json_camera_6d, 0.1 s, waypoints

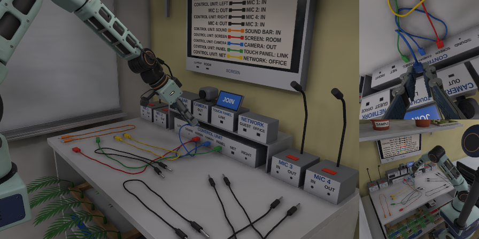R 39 0 1117, 55 65 52, -45 -30 84, 16. Base. Camera 1309, 0 -95 -32
{"arm": {"position": [0.039, 0.000, 1.117], "rotation": [-0.701, 0.702, -0.125, -0.449, -0.299, 0.842], "gripper": 0.016}, "base": [0.000, 0.000, 0.000]}

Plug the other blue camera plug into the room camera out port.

{"arm": {"position": [0.019, -0.025, 1.162], "rotation": [-0.576, 0.789, -0.211, -0.613, -0.247, 0.750], "gripper": 0.000}, "base": [0.000, 0.000, 0.000]}
